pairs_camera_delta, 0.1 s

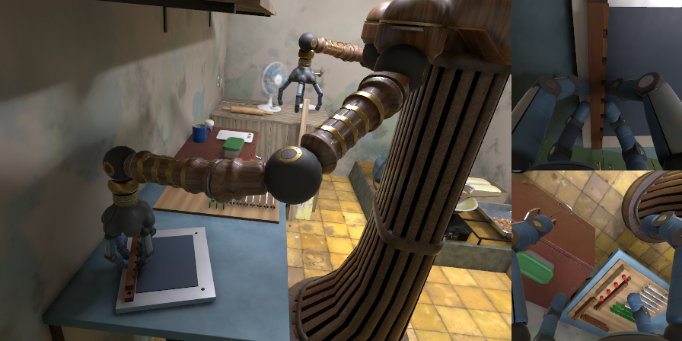R 209 -318 1563, -8 90 43, -22 40 -89, 157, tips 0 -89 179, 89 0 179, 0 88 179, -88 0 179. L -334 237 883, -7 90 43, 52 -34 79, 30, tips 0 26 178, 24 0 178, 0 -24 178, -25 1 178. Base. Camera 665, 8 -90 -43

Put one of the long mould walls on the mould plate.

R: position x=+0 y=+0 z=+0 rotation rx=+0.0 ry=+0.0 rz=+0.1 grip=+1 thumb thumb_x=+0 thumb_y=+0 thumb_z=+0 index index_x=+0 index_y=+0 index_z=+0 middle middle_x=+0 middle_y=+0 middle_z=+0 ring ring_x=+0 ring_y=+0 ring_z=+0 | L: position x=+0 y=+1 z=+0 rotation rx=+0.0 ry=+0.0 rz=+0.0 grip=-2 | base forward=+0 left=+0 turn_left=+0.0
